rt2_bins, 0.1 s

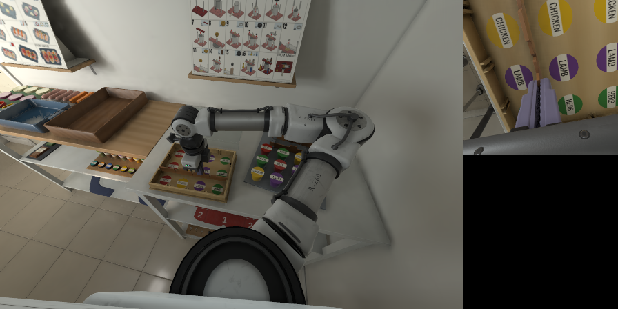R 569 141 59, 0 0 -100, 99 -13 0, 3. Base. Camera 248 5 532, 65 4 -76, 6 -100 0

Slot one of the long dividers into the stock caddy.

0 128 128 126 128 128 128 254 128 128 128
